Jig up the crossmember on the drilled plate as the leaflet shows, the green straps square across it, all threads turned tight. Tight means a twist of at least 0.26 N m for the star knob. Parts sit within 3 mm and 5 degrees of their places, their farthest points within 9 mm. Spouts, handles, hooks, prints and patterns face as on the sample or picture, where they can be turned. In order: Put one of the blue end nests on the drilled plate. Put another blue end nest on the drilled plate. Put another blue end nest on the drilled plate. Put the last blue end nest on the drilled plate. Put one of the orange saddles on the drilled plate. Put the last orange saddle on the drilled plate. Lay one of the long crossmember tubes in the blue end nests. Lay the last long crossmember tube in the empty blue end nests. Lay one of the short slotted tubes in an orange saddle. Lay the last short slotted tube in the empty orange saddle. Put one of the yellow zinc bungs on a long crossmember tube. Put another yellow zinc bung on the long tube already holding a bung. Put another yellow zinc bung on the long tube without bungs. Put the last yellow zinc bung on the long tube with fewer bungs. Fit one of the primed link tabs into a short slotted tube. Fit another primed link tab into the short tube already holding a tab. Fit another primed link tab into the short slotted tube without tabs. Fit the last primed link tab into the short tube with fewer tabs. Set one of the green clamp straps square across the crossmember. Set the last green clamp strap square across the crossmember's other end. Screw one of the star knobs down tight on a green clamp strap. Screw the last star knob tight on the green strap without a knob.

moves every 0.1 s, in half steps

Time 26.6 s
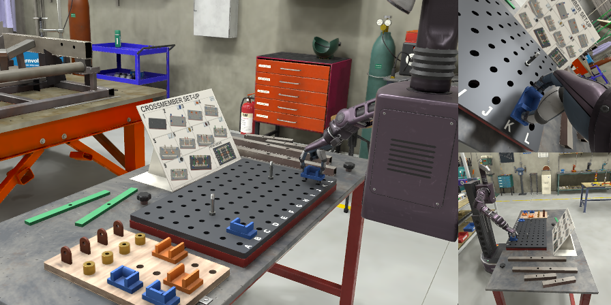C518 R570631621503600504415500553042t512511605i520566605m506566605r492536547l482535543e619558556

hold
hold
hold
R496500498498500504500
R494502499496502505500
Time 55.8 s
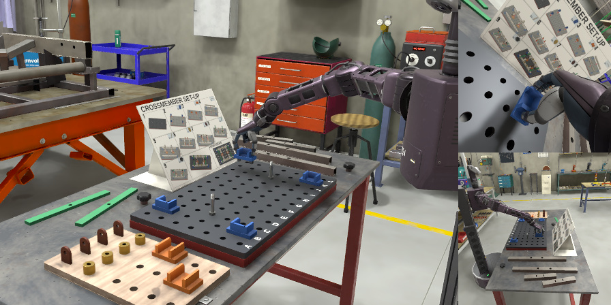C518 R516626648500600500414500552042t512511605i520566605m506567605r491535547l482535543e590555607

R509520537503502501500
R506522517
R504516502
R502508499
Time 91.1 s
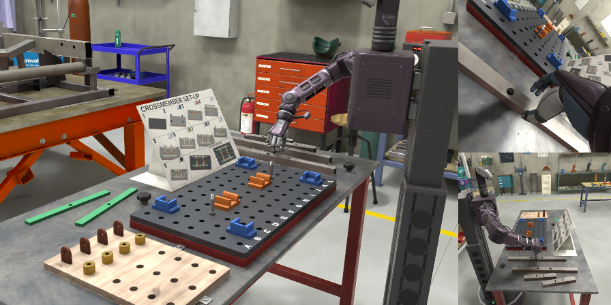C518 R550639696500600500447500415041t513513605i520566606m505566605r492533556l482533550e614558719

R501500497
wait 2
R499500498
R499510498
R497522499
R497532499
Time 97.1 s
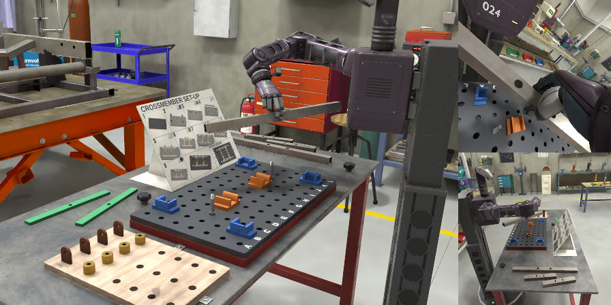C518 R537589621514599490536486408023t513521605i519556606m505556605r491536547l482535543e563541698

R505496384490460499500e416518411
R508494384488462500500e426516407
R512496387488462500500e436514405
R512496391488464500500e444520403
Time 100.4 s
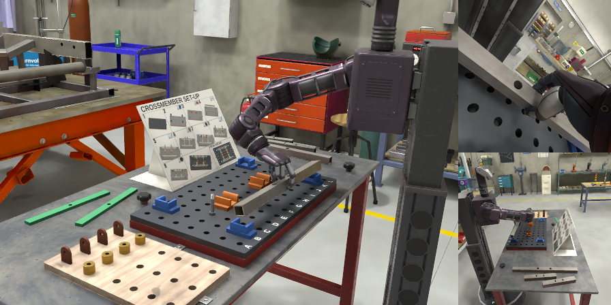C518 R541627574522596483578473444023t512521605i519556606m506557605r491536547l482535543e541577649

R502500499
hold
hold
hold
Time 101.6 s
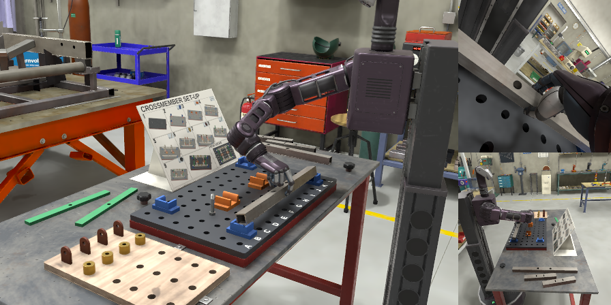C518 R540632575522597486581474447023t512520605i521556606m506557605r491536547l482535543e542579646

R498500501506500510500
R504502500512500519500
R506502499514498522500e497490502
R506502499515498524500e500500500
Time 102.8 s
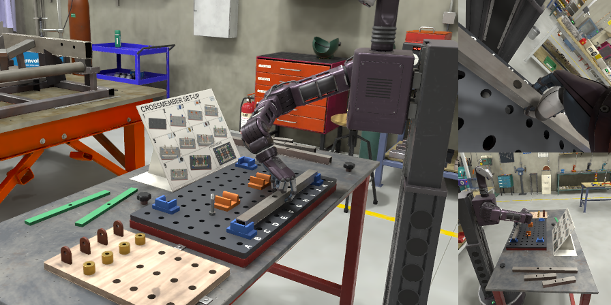C518 R540636575498600501583502445023t513520605i521556606m506556605r491536547l482535543e542580645

hold
R503506498t503526491i497487496m499489496
Rt501509498i499496499m500496499
Rt500499500i500501500m500501500
Rt500497500i501503500m500503500
Rt500496500i501506500m500506500
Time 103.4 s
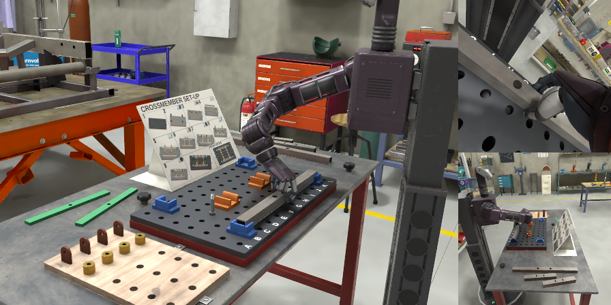C518 R541636574498600501584502445028t513517605i521557606m506558605r491536547l482535543e542581645

Rt500494499i500508500m500509500r500498502l500500502
Rt500496499i499506500m499505500r500499502l500499503
Rt500499500r500498505l501498505
R501496502t500499500i499502500m499501500r500499503l500499503
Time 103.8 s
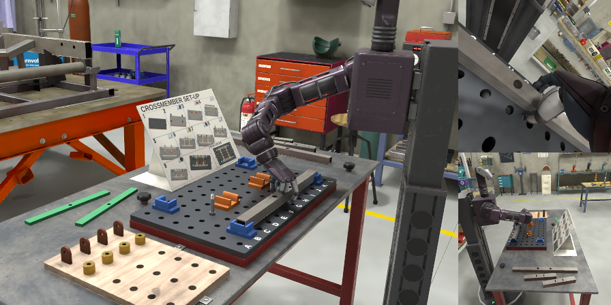C518 R541637574498600501584502445040t513512604i521565606m505565605r491535550l482534546e542581645

R502478503t500501500m500501500
R503456512500504500500r500500502l500500501
R508442540500512500500l501500501e495466560
R516442570500522500500l501500501e497446594
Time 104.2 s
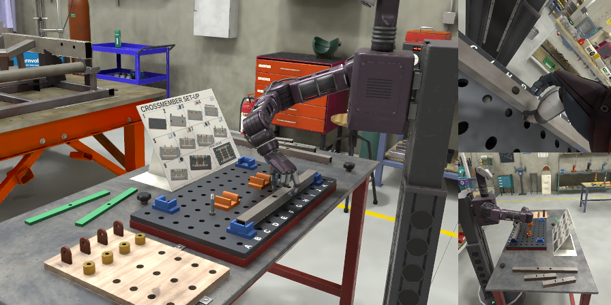C518 R541630578498600501582502442040t513513604i520566606m505565605r491534553l482533548e542577650

R521458598500528500500r500500502l501500501e513448622
R524478610500532500500l500500501e533468633
R525492616499534498500l500500501
R525498616499534498500r500500501l500500501
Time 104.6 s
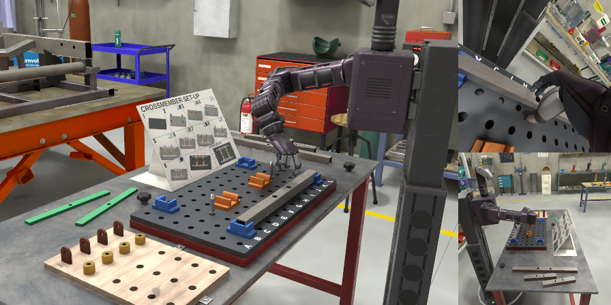C518 R545624599498600501568502426040t513513604i520566606m505566605r492534555l482533549e547570676

R525500616499534498500
R525500616502534499500
R525500616502534499500
R523500616502534499500
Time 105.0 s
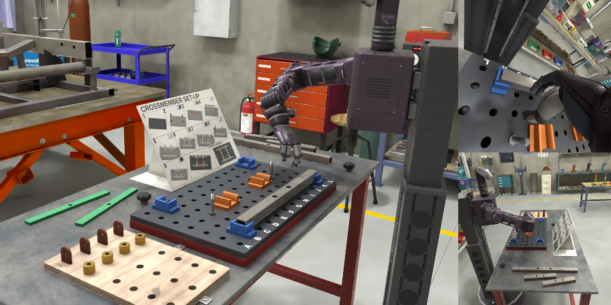C518 R550624619498600501551501414040t513513604i520566606m505566605r492534555l482533550e565569699

R521500617499536498500
R517500614499536498500
R514500616500534500500
R509500617502534499500
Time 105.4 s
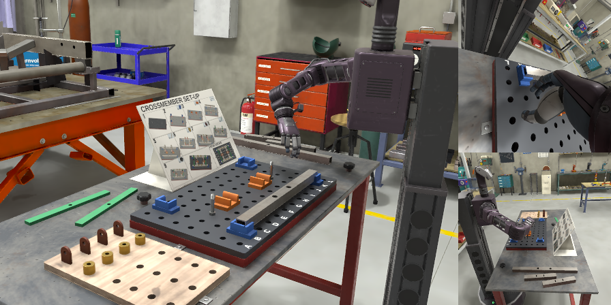C518 R554624645499600500526500404040t513513604i520566606m505566605r492534555l482533550e590565713

R508502618502534499500
R505500617502534499500
R500500618502534499500
R499500619500536500500
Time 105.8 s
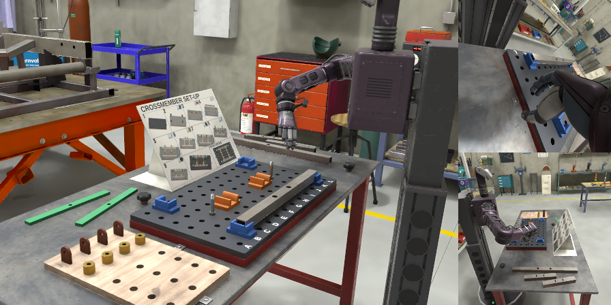C518 R555624669499600500503500400040t513513604i520566606m505566605r492534555l482533550e609561718

R495500616500536500500
R493500617502534499500
R492500619502534499500
R493500620502534499500
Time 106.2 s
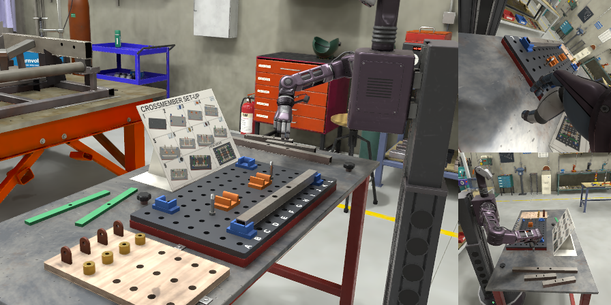C518 R554624693500600500479500402040t513513604i520566606m505566605r492534555l482533550e618559718

R492500619500534500500
R494504615500534500500e497494502
R492518609502532499500
R493534599502530499500
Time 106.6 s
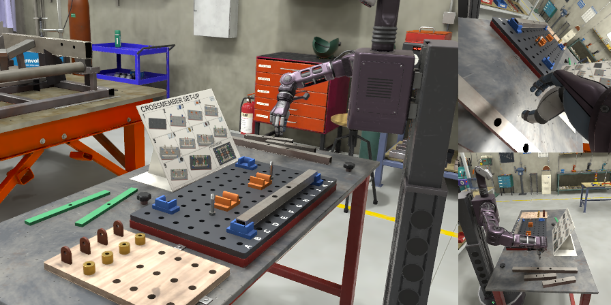C518 R553625717500600499457499410040t513513604i520566606m505566605r492534555l482533550e618558718

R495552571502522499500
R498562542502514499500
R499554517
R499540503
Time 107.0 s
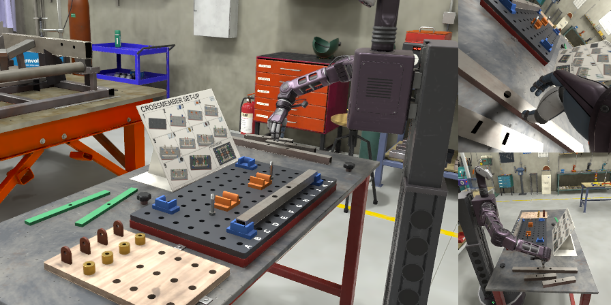C518 R552635727501600499447500415040t513513604i520566606m505566605r492534555l482533550e612563718

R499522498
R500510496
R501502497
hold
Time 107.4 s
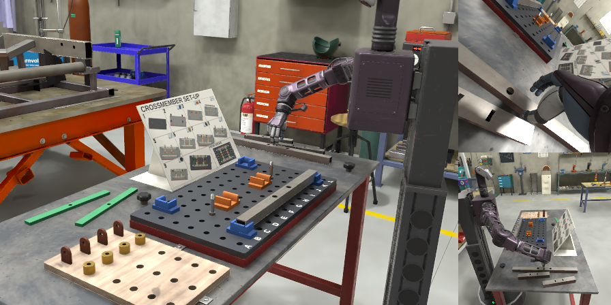C518 R552639728500600500447500415040t513513604i520566606m505566605r492534555l482533550e611565718

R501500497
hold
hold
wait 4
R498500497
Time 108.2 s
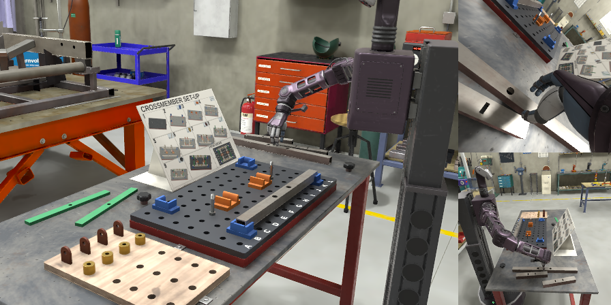C518 R552639728501600500447500415040t513513604i520566606m505566605r492534555l482533550e611565718

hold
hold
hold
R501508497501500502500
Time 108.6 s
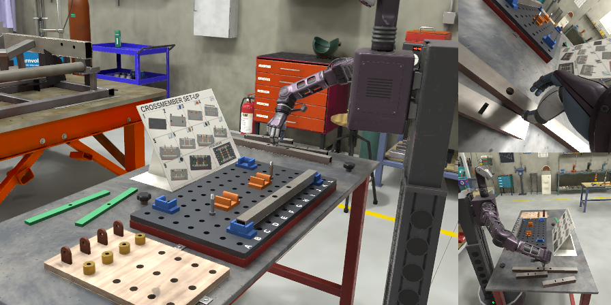C518 R552640727500600500447500415040t513513604i520566606m505566605r492534555l482533550e611565718

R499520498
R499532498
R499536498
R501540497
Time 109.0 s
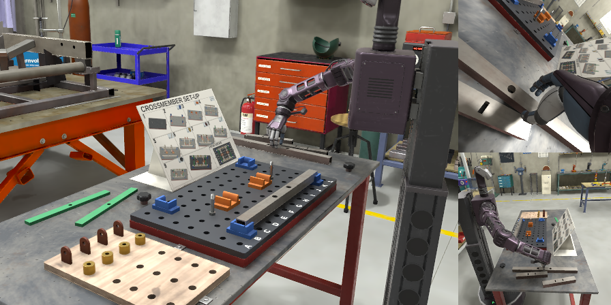C518 R552642727500600501446501416041t513512603i520566606m505566605r492534555l482533550e609566717

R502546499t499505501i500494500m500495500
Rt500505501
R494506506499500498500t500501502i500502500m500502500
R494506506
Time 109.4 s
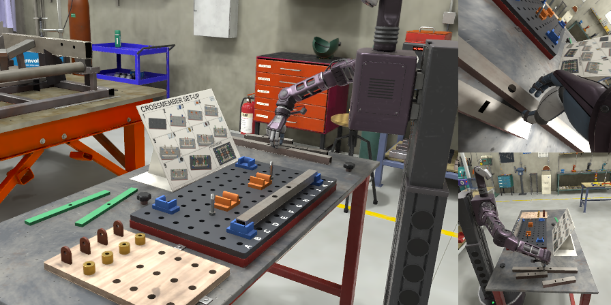C518 R551642728502600504446505416038t514513604i520563606m505564605r492534555l482533550e609566717

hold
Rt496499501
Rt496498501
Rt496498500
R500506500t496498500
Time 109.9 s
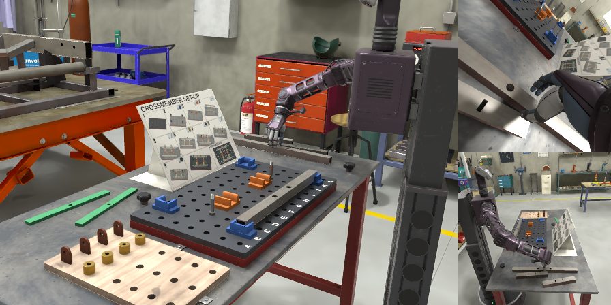C518 R551642728501600503446503416041t514513605i520567606m505567605r492534555l482533550e609566717

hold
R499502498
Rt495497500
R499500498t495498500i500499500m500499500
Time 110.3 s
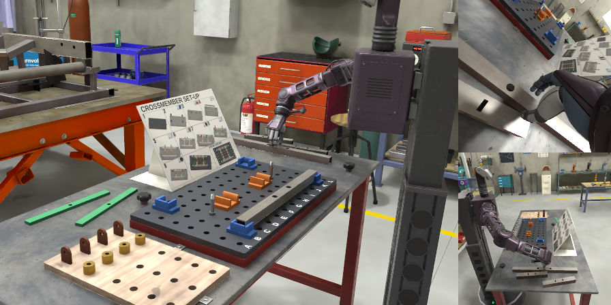C518 R551642728501600503446503416041t513513605i520567606m505567605r492534555l482533550e609566717

R494496501
R484490505497500502500
R476490510t501500500
R472494515497498502500t503501500
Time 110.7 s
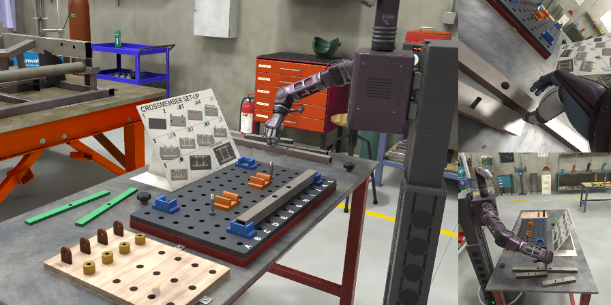C518 R548641730500600501446501416042t509511605i520566606m505566605r492534555l482533550e607567717

R472504515
R476512510
R484524505498500501500
R494530501
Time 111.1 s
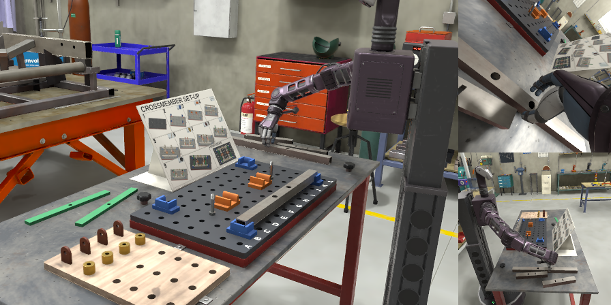C518 R544642732499600500447499415041t512512605i520566606m505566605r492534555l482533550e599571715

R496530493
R494522483
R490514476
R489504474
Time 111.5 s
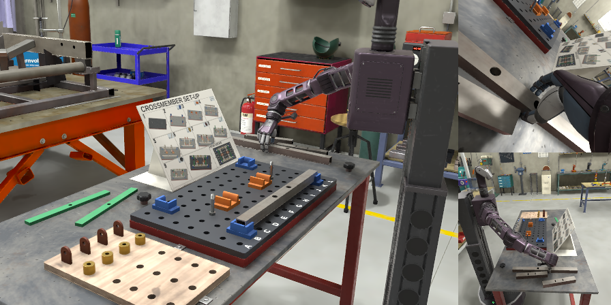C518 R542648730499600499447499415043t512510605i520566606m505566605r492534555l482533550e596574713

R491500478t501503499
Rt501505499
Rt502506499
Rt501506500
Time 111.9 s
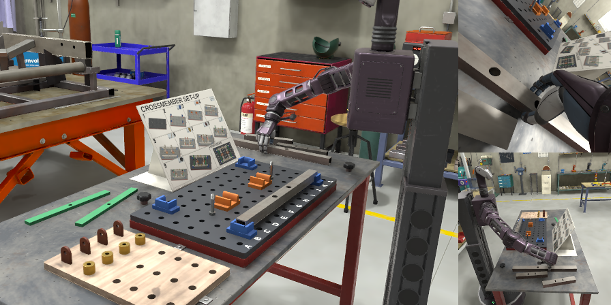C518 R541648728499600499447499415042t512511604i520566606m505566605r492534555l482533550e597574714

Rt501505500
hold
hold
hold
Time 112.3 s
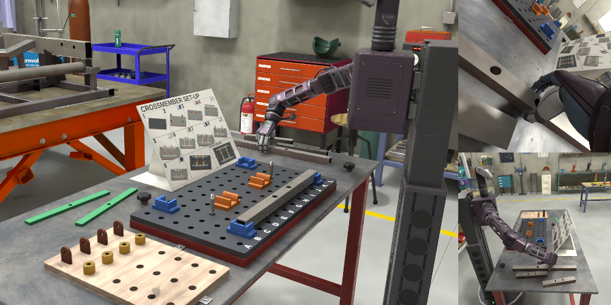C518 R541648728499600499447499415039t513514604i520566606m505566605r492534555l482533550e597574714

hold
R512498493
R525498487500498500500
R535498485500496500500e531482511
R537498484500496500500t500501500e532482510
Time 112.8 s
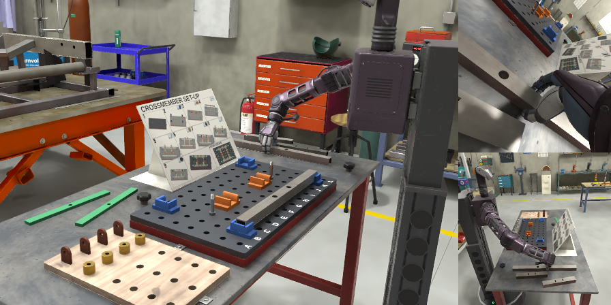C518 R545648726499600499448499415038t513515604i520566606m505566605r492534555l482533550e601572715

R532498487500496500500t500498500
R524500490
R515500493
hold
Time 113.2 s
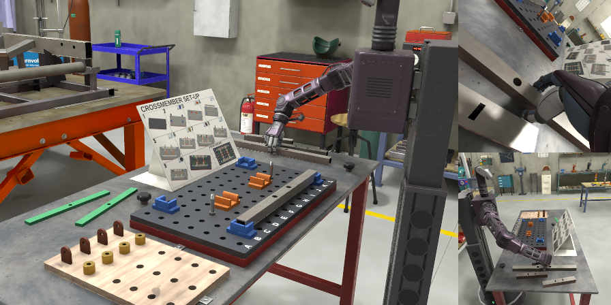C518 R550648724499600499449499414039t513514604i520566606m505566605r492534555l482533550e606570716

hold
Rt500504500i500494499m500495500
hold
Rt500504500i500494500m500495500
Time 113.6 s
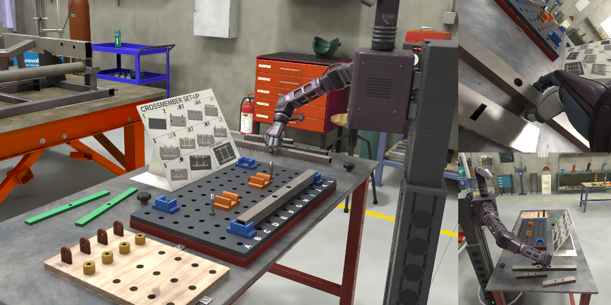C518 R550649724499600499449499414032t513517604i520561605m505561605r492534555l482533550e606570716

Rt500504500i500496500m500495500
Ri499501500m500495500
Rt500503500m500500499
Rt500504500m500501500
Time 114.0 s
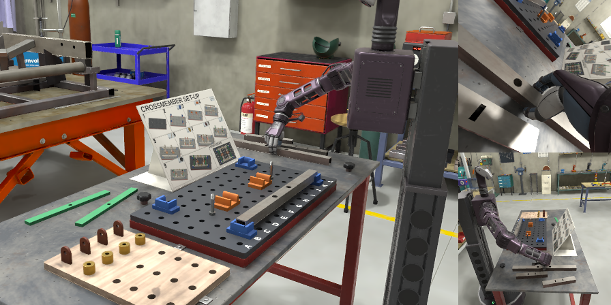C518 R550648724499600499449499414029t513520604i520561605m505560605r492534555l482533550e606570716

hold
Rt499499500
Rt500510498i500495499m500493498r500500499
Rt502521493i499489498m499488496r500500497l500500498
Rt503529488i499485496m499485494l501500498
R501496497
